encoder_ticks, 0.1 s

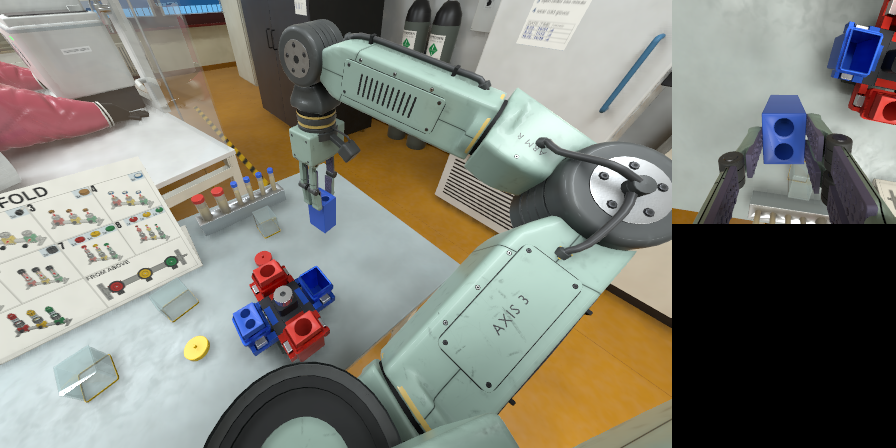R joints 77 114 -68 109 119 -100 9, 624 -111 231, 2 -1 -100, -51 86 -2, 38. Torso joints 618. Base. Head -17 46. Camera 233 -24 549, 67 -20 -72, -29 -96 0
2925,3341,1270,3292,3400,908,2146,38,618,0,0,2048,1854,2570

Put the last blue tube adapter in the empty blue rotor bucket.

2982,3333,1333,3395,3454,906,2277,0,618,0,0,2048,1854,2570
